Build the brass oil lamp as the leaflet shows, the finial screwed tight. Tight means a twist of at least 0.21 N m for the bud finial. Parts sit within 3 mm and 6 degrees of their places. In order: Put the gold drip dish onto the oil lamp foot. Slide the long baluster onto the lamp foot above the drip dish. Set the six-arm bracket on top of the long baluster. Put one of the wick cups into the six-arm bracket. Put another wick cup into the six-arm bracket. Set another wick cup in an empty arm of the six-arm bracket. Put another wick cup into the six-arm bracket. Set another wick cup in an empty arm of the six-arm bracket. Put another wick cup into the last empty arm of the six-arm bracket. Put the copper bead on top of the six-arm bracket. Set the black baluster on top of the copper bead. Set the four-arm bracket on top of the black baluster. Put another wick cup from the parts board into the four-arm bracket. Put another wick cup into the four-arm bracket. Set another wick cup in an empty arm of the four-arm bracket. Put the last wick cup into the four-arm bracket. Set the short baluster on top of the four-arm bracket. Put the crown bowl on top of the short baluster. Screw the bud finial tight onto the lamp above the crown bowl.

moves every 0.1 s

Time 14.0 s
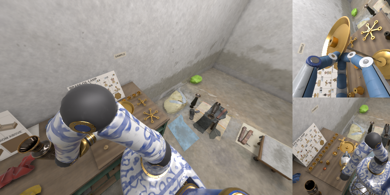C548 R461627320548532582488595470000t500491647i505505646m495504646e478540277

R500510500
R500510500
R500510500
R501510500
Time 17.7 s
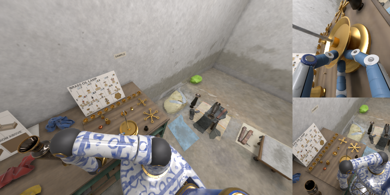C548 R461691320547529583486596475014t500485646i513508647m487508647e436591277

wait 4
Rm499500499
hold
R501499501
hold
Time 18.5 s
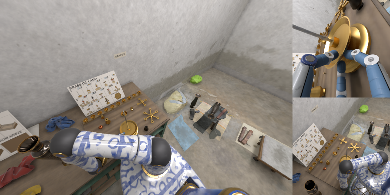C548 R461691320547529583486596475014t500485646i513508647m487508646e436591277

R500499500m500499500
hold
Rt500496500i504500499m497501500
Ri504501499m496502500
Ri504501499
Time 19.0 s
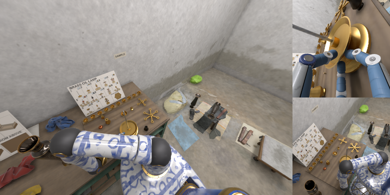C548 R461690320547529583486596475019t500482646i515509646m485509646e436591277

Ri503500500m499501500
R497493495
R492482485i500500501
R486471480495500503500
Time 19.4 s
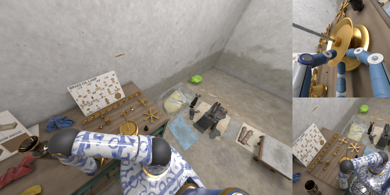C548 R459687317547529583486596475023t500481646i518510646m483510646e437588275

R481464483487501507500
R481462495481502511500t500493500i505503500m495503500
R483463507479502512500t500488500i510506500m490506500
R485466515478501513500t500487500i511507500m488506500
